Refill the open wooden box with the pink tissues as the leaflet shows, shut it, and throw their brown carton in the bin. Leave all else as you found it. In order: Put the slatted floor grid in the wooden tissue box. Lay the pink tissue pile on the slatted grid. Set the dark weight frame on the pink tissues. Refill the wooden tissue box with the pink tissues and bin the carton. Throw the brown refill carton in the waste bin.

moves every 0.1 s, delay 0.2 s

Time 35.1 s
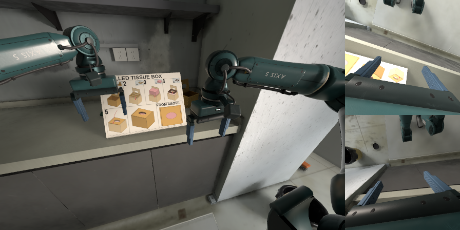C529 R530559321501600501406501466110e602516306 L446546334501600500406500465110e408510272 E480530

hold
R500499500 L500499500
R500495500e500495500 L500495500e500495500
R500490500e500489500 L500490500e500490500
R500485500e500484500 L500485500e500485500
R500481500e500482500 L500481500e500481500
R500476500e499479500 L500477500e501478500
R500475500e499478500 L500475500e502478500
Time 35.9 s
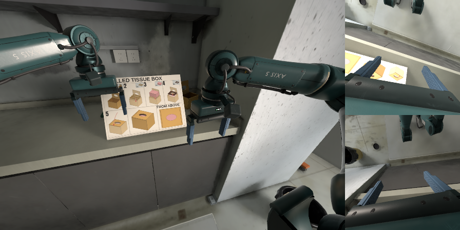C529 R530559321501600501406501466110e602515306 L446546334501600500406500465110e408509272 E480530

R500477500e499479500 L500477500e501479500
R500480500e500480500 L500479500e500480500
R500480500e500480500 L500480500e500480500
R500481500e500480500 L500481500e500480500
R500480500e500480500 L500480500e500480500
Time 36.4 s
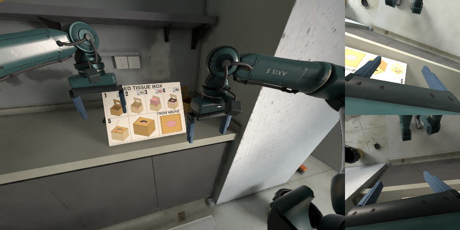C529 R530557321501600501406501466110e602515306 L446545334501600500406500465110e409508272 E480530

R500480500e500480500 L500480500e500480500
R500480500e500480500 L500481500e500480500
R500481500e500481500 L500481500e500480500
R500482500e500481500 L500481500e500481500
R500481500e500481500 L500481500e500481500
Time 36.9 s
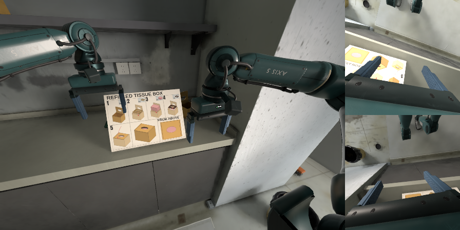C529 R530557321501600501406501466110e602516306 L446545334500600500406500465110e409509272 E480530

R500481500e500481500 L500481500e500482500
R500481500e500481500 L500481500e500481500
R500482500e500481500 L500482500e500481500
R500482500e500482500 L500482500e500481500
R500482500e500482500 L500482500e499482500
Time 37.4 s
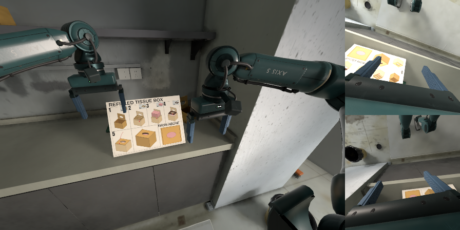C529 R530557321501600501406501466110e602515306 L446544334501600500406500465110e409508271 E480530

R500481500e500481500 L500481500e499481500
R500480500e500480500 L500480500e500480500
R500480500e500480500 L500480500e500480500
R500480500e500480500 L500480500e500480500
R500480500e500480500 L500480500e500480500
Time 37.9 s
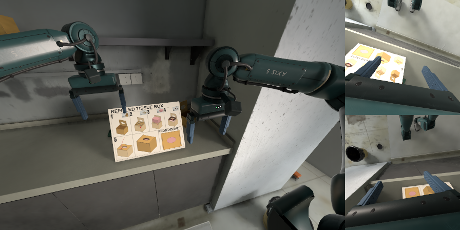C529 R530557321501600501406501466110e602516306 L446545334501600500406500465110e409509272 E480530

R500480500e500480500 L500480500e500480500
R500481500e500481500 L500481500e500481500
R500484500e501482500 L500485500e499483500
R500489500e501485500 L500489500e498486500
R500495500e501491500 L500494500e498492500
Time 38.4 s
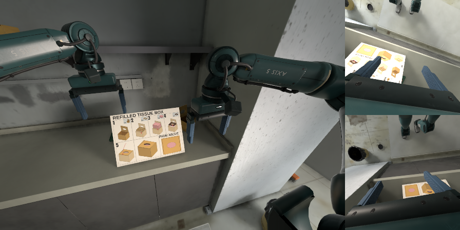C529 R530557321501600501406501466110e602515306 L446545334501600500406500465110e408509272 E480530

hold
hold
R500499500
hold
hold
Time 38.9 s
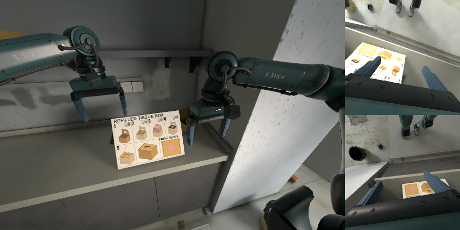C529 R530559320501600501406501466110e602516306 L446546334501600500406500465110e408510272 E480530

B503500496
B512501485
B525501470
B539501455
B549501442
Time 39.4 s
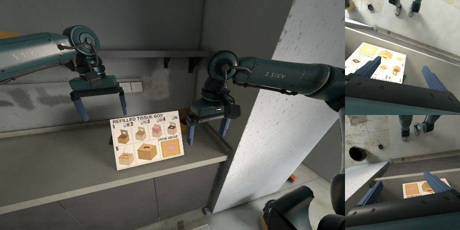C529 R530559321501600501406501466110e603516307 L446546334500600500406501465110e408510276 E480530

B557501433
B561501428
B561500428
B557500431
B551500438
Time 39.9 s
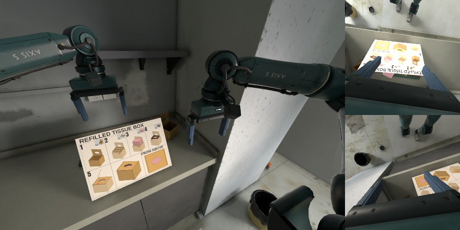C529 R530559320501600501406501466110e603516306 L446546334501600500406501465110e408510272 E480530

B542501449
B531501462
B518501478
hold
hold
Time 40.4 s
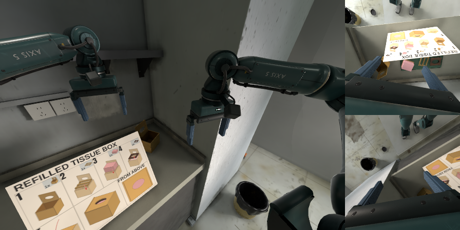C529 R530559320501600500406501466110e603516306 L446547334501600500406500465110e408510272 E480530

hold
L500500500
hold
hold
hold
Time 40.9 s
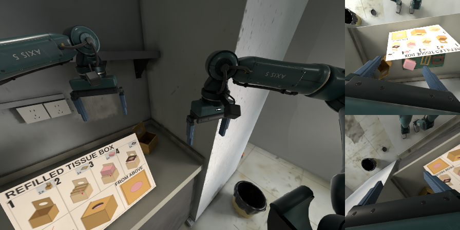C529 R530559320501600501406501466110e602516306 L446546334500600500406500465110e408510272 E480530

hold
B500500495
B500501483
B501501468
B501502454
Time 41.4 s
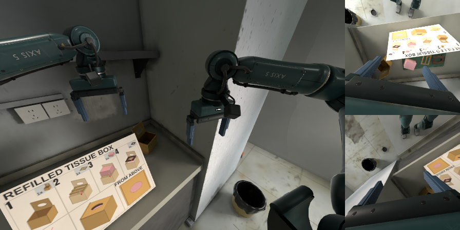C529 R530559320501600501406501466110e603516306 L446546334501600500406501465110e408510272 E480530

B502502443
B502502434
B502502429
B502503425
B502503424
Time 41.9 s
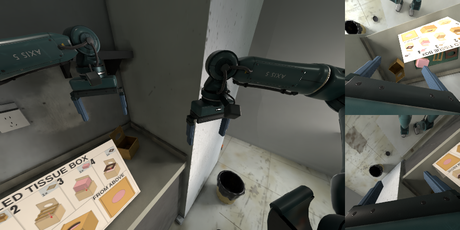C529 R530559320500600501406501466110e600516309 L446546334500600500406500465110e407510269 E480530

B502503427
B502502433
B502502442
B502502453
B501501466
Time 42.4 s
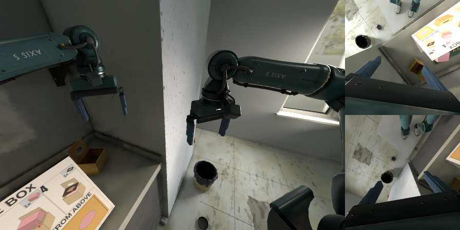C529 R530559320500600501406501466110e602516306 L446546334500600500406500465110e408510272 E480530

B501501480
hold
hold
hold
hold
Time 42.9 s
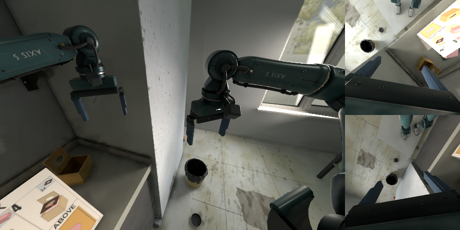C529 R530559320501600501406501466110e603516306 L446546334500600500406500465110e408510272 E480530

hold
E505501
E523504
E554508
E588513
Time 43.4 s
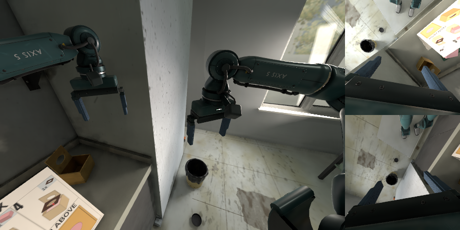C530 R532559320501600501405501468110e604516304 L448546335501600500405500467110e409510274 E481530

E618517
E637521
E645522
E638521
E617518
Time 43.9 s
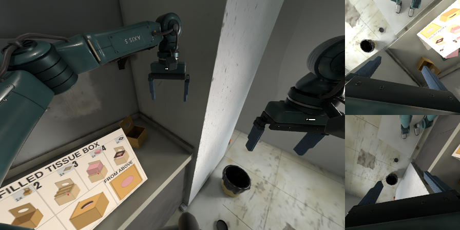C535 R584556282501600500406501534110e630514225 L528544346500600500406500533110e459508322 E520536

E586513
hold
hold
hold
hold
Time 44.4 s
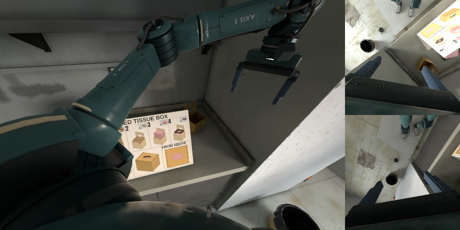C539 R598555250501600500424501565110e621512180 L569543330500600500424500565110e496507332 E541539

hold
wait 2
L491504506500498500493
L480509514500495500486
L468513523500493500500
L461515528500493500489
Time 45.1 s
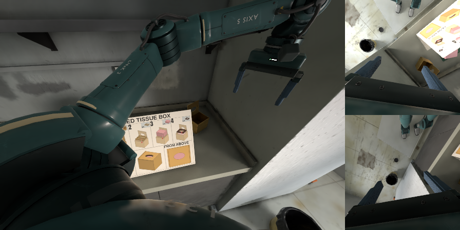C539 R598555249501600500425501566110e621512179 L564545333500600500421500562096e492508335 E541539

L457516531500494500500
L456516532500495501494
L456516532500494501500
L456516532500494500494e457509507
L457516531500494500500
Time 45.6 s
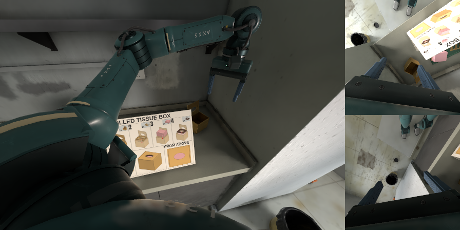C539 R598555249501600500425501566110e621512179 L544553348500600500415500553083e470514343 E541539

L456516530500495501493
L456517530500494501500
L456519530500494500493
L457521529500494500500
L457523528500494500494
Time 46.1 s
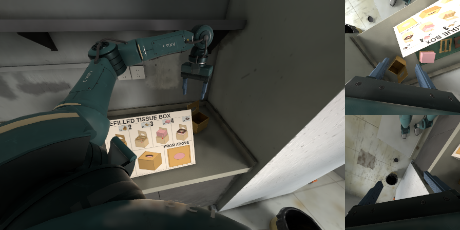C539 R598555249501600500425501566110e621512179 L520562365500600500410500544063e449521344 E541539

L457525527500494501500
L457527525500495501494
L458529523500495500500e474510492
L459531522500494500494
L459532520500494500500
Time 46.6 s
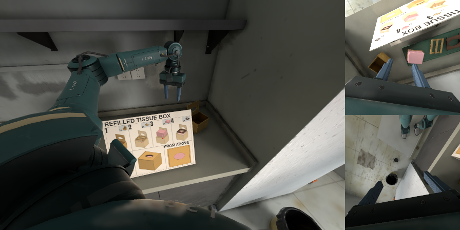C539 R598555249501600500425501566110e621512179 L498576378500600500406500535051e433528341 E541539

L459534517500494500494
L460536515501495500500
L460537513501495501493
L460538511500494501500
L461539509500494500494
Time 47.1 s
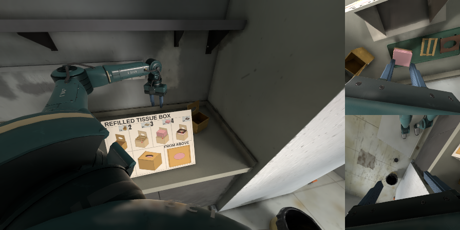C539 R598555249501600500425501566110e621512179 L476594388500600500403500525032e422535336 E541539

L462541505500495500500
L463541502501495500500
L463541499501494500500
L463542497500494500500
L465540495500494500500
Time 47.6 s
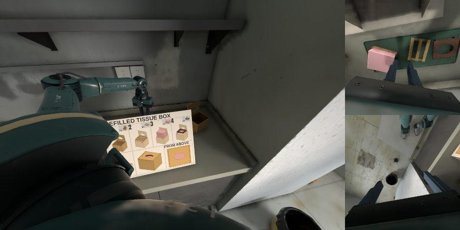C539 R598555249501600500425501566110e621512179 L456616390500600500401500514026e415539331 E541539

L468538494500495500500
L476529495501496500500
L483519496
L491509498500499500500
L497503499
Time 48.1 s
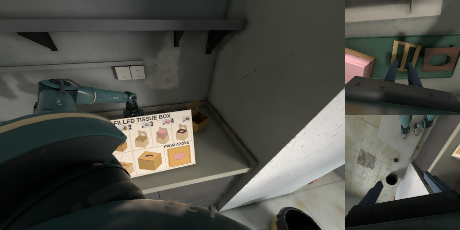C539 R598555249501600500425501566110e621512179 L442633388500600500400500506026e413541329 E541539

L500501500
hold
hold
hold
L501509502500499500500
L502519504
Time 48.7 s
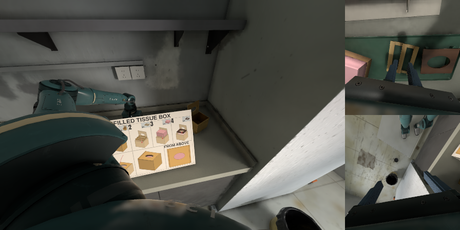C539 R598555249501600500425501566110e621512179 L441634388500600500400500506026e413541329 E541539

L501522504
L501520503e512504508
L501516501
L501512501
L499507500500499500500
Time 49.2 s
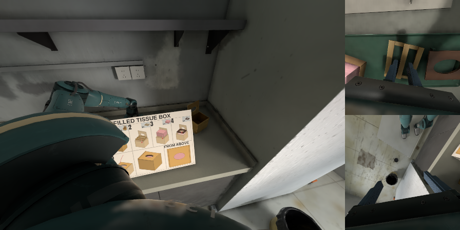C539 R598555249501600500425501566110e621512179 L442644389500600500400500505026e419544333 E541539

hold
hold
L500500500500500500482
hold
hold
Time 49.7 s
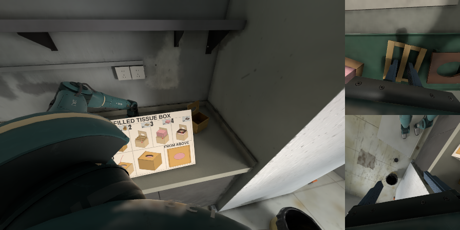C539 R598555249501600500425501566110e621512179 L441646389500600500400500504016e420545334 E541539

hold
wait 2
L500489500
L500477500
L500465499
L500457499
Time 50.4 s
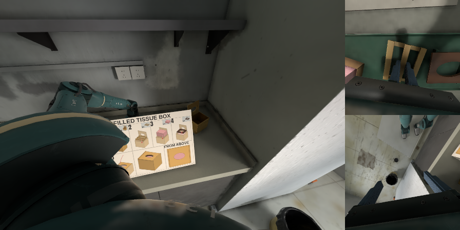C539 R598555249501600500425501566110e621512179 L441643389500600500400500504013e417543332 E541539

L501450500
L501447500
L500447500
L500447500
L500448500
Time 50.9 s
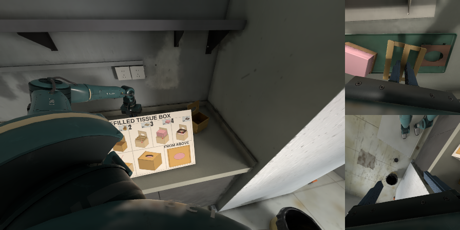C539 R598555249501600500425501566110e621512179 L441618389500600500400500504013e408538325 E541539

L501453500
L501464500
L500475501
L500488501
L500496500
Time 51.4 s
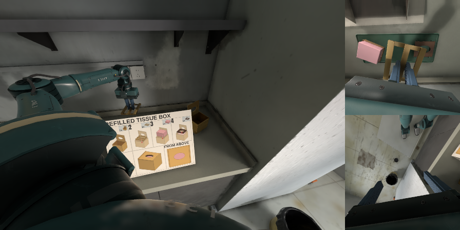C539 R598555249501600500425501566110e621512179 L441594389500600500400500504013e406537323 E541539

hold
hold
hold
B505497491
B514492476
B524487458
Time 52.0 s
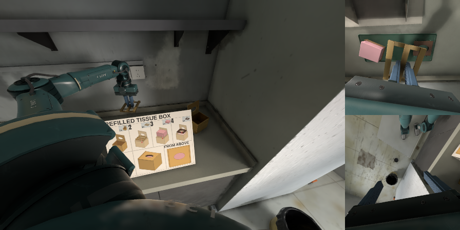C539 R598555249501600500425501566110e621512178 L441592389500600500400500504013e407537323 E541539

B531482445
B535479436
B537478432
B536479434
L500500500 B532481441
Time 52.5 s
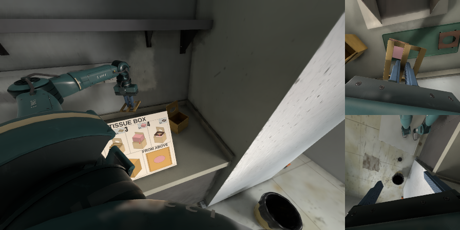C539 R598555249501600500425501566110e622512176 L441593389500600500400500504013e411537326 E541539

B525484453
B517490468
B507496486
hold
hold
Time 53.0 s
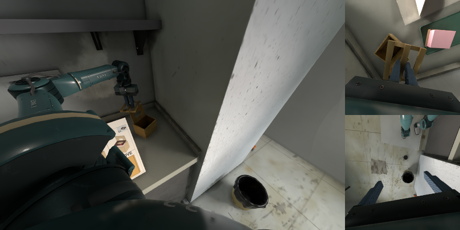C539 R598556249500600500425500566110e620513179 L441592389499600500400499504013e405537323 E541539

hold
hold
hold
hold
hold
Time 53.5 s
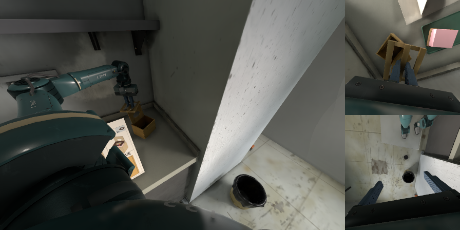C539 R598555249501600500425501566110e621512179 L441593389500600500400500504013e406537323 E541539

L506504499501504504500
L513509498502508507500
L520511496503511510500
L522510495504512511500
L522511496504512511500
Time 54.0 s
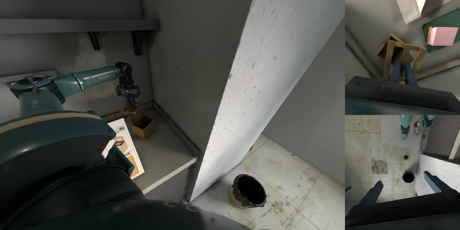C539 R598555249501600500425501566110e621512179 L445595388493600502401493512013e408537325 E541539

L520513497503512511500
L516517500503512511500
L512522502503513511500
L507527505503513511500
L503529507503512511500
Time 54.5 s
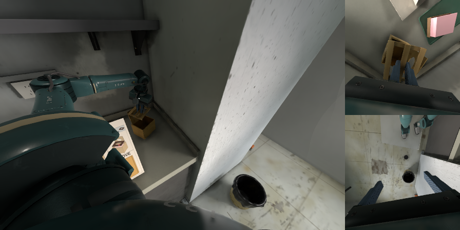C539 R598555249501600500425501566110e621512179 L455602387474596512410472532013e415538331 E541539

L500525507503509509500
L499518506502507506500
L499510504501504503500
hold
L500500500
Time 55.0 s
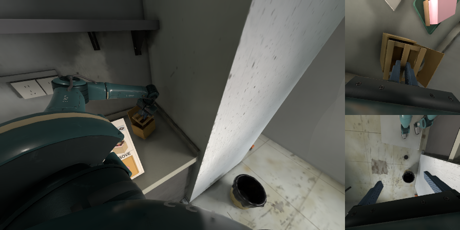C539 R598555249501600500425501566110e621512179 L456615390462590522422456546013e421541335 E541539

hold
hold
L496507502501500502500
L493514503502499503500
L494518503502499503500
L497518501
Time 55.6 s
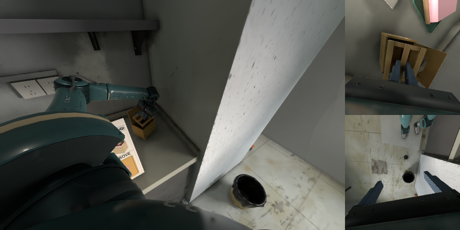C539 R598555249501600500425501566110e621512179 L455617391461589523423455545013e421542335 E541539

L500518500
L500517500
L500517500
L500518500500500499500
L500517500498500497500
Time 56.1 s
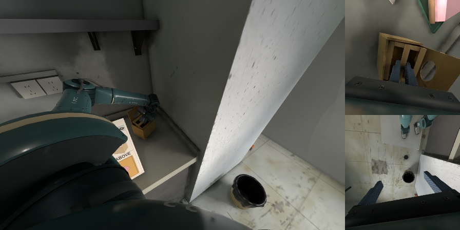C539 R598555249501600500425501566110e621512179 L454628392459588524424453544013e424544337 E541539

L499516500496500494500
L499517500494500490500
L499518500493500487500
L499517501493500487500
L499517501494500489500
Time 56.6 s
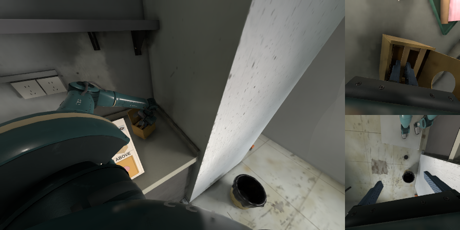C539 R598555249501600500425501566110e621512179 L454637392471594516418467547013e424546336 E541539

L500515500496500493500
L500512500498500496510e503501501
L500507500499500498503e503500502
L500503500500500499506e501499501
L501501500
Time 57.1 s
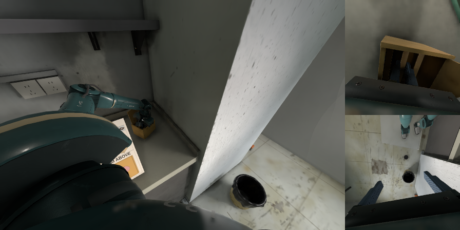C539 R598555249501600500425501566110e621513179 L453644392483598510415480549019e425548337 E541539

L500501500
L500501500
hold
hold
hold
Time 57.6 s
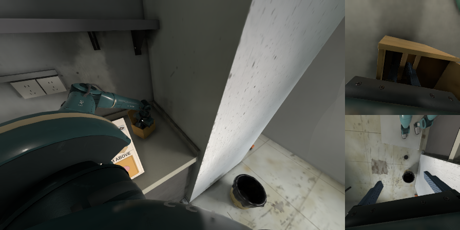C539 R598555249501600500425501566110e621512179 L453644392483598510415480549021e425548337 E541539

hold
L501490499500501501500
L501477499
L502465499501500502500
L502459499501499503505
L503456499501498502500
L502456498502497500514
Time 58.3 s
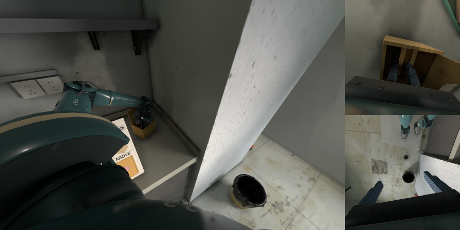C539 R598555249501600500425501566110e621512179 L454634391481598511416478549021e421543335 E541539

L499455497502494498500
L495453496502491497516
L488453495502490496500
L480456495502490495516
L468464493502489495500
